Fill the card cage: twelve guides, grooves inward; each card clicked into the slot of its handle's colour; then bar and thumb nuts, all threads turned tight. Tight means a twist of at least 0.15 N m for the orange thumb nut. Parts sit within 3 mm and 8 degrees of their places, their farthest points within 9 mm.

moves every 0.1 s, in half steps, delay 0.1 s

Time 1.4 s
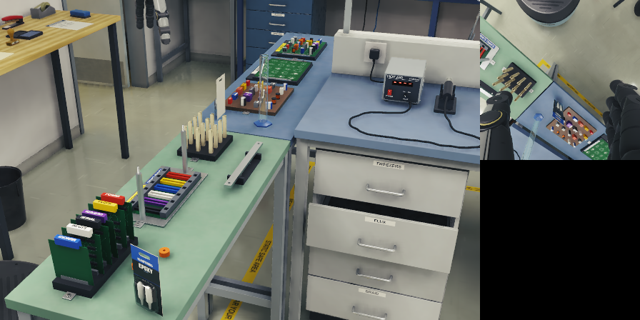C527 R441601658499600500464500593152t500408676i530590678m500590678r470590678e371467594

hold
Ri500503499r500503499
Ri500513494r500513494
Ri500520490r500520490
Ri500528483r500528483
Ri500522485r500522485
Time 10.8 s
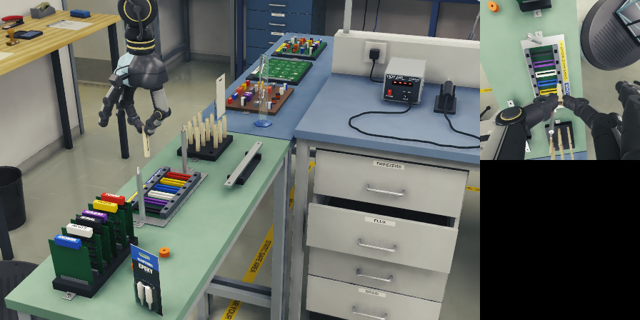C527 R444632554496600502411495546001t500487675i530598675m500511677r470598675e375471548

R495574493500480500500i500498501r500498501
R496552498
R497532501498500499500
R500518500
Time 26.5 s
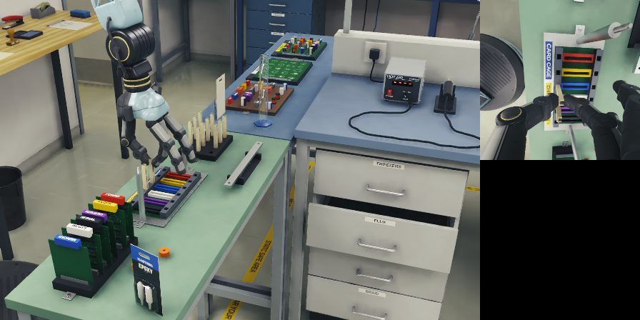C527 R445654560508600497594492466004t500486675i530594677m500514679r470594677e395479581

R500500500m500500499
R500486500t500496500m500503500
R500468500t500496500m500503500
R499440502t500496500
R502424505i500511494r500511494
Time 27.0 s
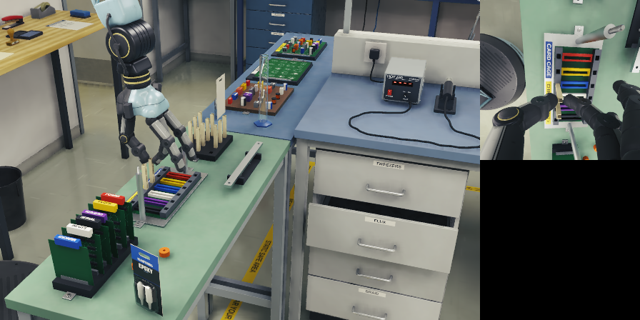C527 R445651560507600497594492466010t500483675i530594677m500517678r470594677e392478582

R516422521t500499501i500519489r500519489
R530436542t500499501i500522487r500522487
R548456564501500503500i500519488r500518488
R558474580502500505500i500513491r500513491
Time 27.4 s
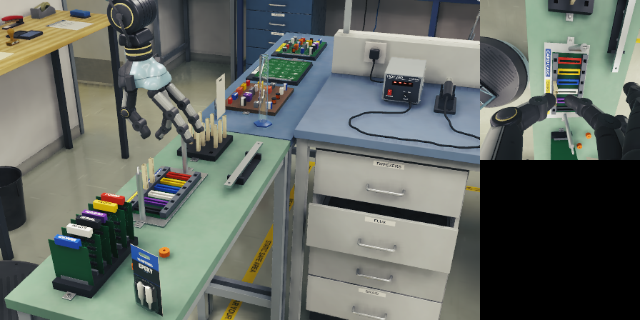C527 R449635565508600497594492466013t500481675i530610667m500518678r470611667e381471587

R566488587502500505500i500507494r500508494
R567496589502500505500i500503497r500505496
R566500591502500505500i500503497
R566504591503500504500
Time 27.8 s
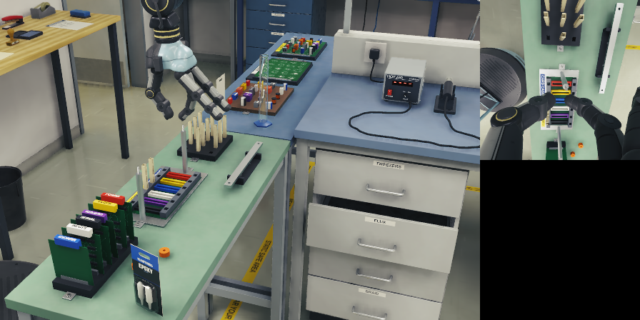C527 R462632582504600498594496466014t500481676i530621661m500518678r470624658e384475597

R565514588503500504500
R563522585503500504500i500505496
R556536577
R545548563502498501500i500503497
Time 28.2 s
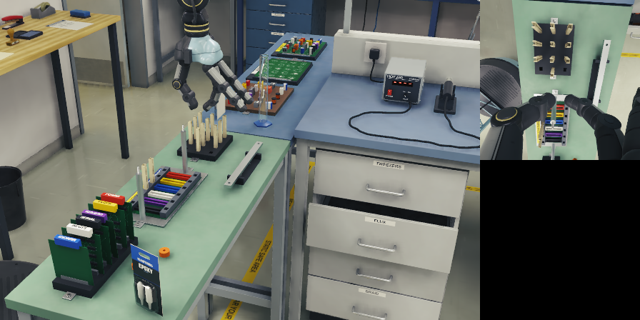C527 R476634601500600499594500466014t500481676i530622659m500518678r470624657e394483607

R530552539i500500499
R515548519
R504534504
R500520500i500501500
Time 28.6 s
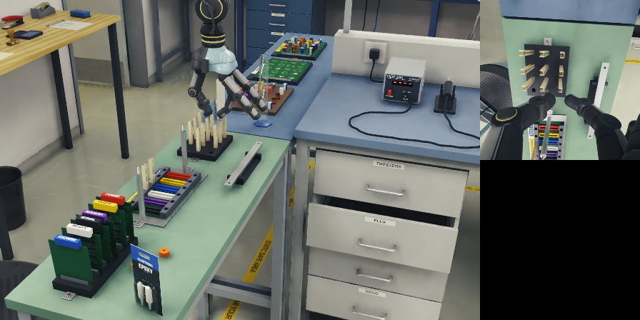C527 R483645611499600499594501467014t500481676i530624657m500518678r470624657e402492612

hold
hold
R500500500
hold
